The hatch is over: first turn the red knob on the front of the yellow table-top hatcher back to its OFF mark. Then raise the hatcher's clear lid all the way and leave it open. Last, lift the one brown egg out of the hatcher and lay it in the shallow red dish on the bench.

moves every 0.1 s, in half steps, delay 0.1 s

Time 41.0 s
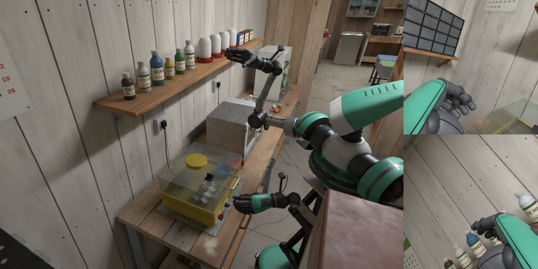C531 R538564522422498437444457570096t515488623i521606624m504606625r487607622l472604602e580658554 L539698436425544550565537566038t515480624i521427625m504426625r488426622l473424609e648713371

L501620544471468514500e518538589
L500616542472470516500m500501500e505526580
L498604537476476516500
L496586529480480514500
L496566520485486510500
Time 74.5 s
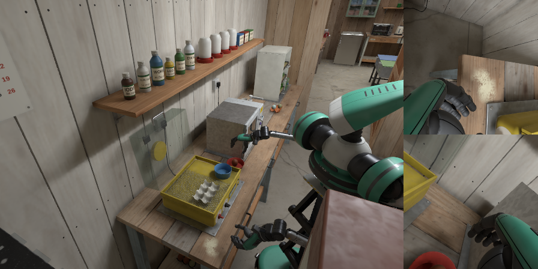C531 R556719564476596513416472547068t515505625i522588626m504588625r488588622l473591609e672696553 L535730419447532579534423554034t515478624i521428625m504429625r487428622l472426610e649711367

hold
hold
hold
hold
hold
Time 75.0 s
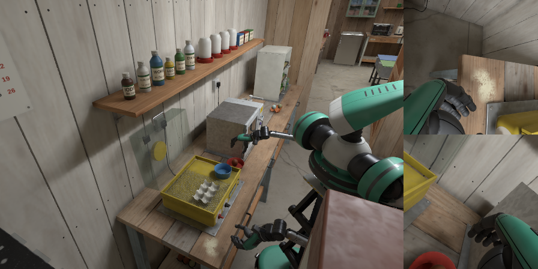C531 R556719564476596513416472547068t515505625i522588626m504588625r488588622l473591609e672696553 L535730419447532579534423554034t515478624i521428625m504429625r487428622l472426610e649711367

done
